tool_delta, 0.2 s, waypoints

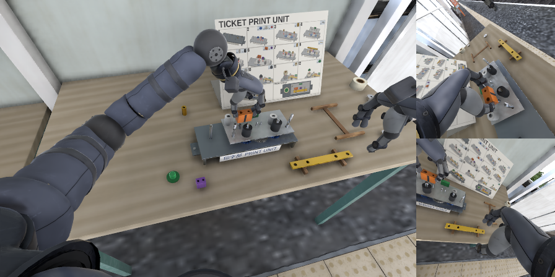R 343 325 282, 0 100 0, 14 0 99, 54, tips 15 12 124, 24 81 125, 6 81 125, -10 40 66, -21 39 59. L 113 405 432, 1 100 0, -97 1 -23, 39, tips 15 -18 124, 23 -72 125, 6 -72 125, -10 -43 56, -22 -42 51. Base. Head 18 50. Camera 1378, 1 77 63, 100 -1 0

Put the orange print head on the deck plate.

R500500500500501500499t500500500i500500500m500500500r500500499l500500500 L504497511500500500486t500482496i499509498m500509498r500501500l501501501 B499500500
